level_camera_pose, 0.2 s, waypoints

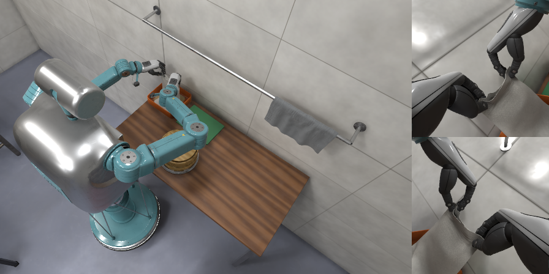R -89 1176 1004, 13 86 50, 22 -51 83, 0, tips 16 41 123, 22 53 125, 4 50 124. L -172 1171 1066, 44 86 25, -75 51 -43, 0, tips 15 -42 123, 21 -55 125, 4 -54 123. Base. Camera 1372, 5 87 50, 100 -6 0
R478794501513586550522449583000t500500500i500500500m500500500 L457793516544586525425551457000t500500500i500500500m500500500 B500500500

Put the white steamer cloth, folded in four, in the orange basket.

R480798503514585550521448583000t501516494i498487495m500495498 L459796519545585526426552458000t502486494i499512495m500502499
